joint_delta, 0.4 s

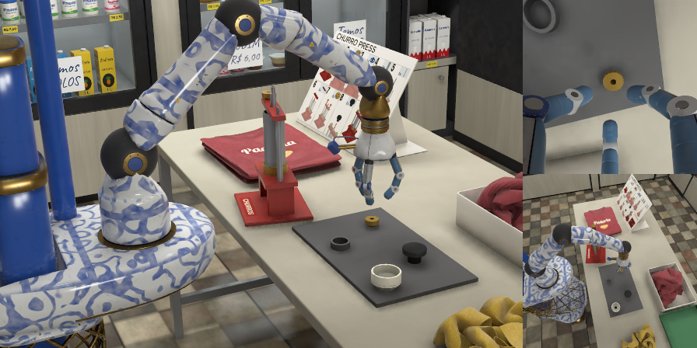R joints 2 39 -5 87 3 55 -51, 583 -45 90, 0 0 -100, 72 69 0, 43, tips 0 -29 146, 26 15 146, -25 15 147. Torso joints 396. Camera -276 -1585 851, 33 87 -37, 93 -37 -4

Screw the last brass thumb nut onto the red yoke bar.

R496498501504501501505500i500500500m500500500
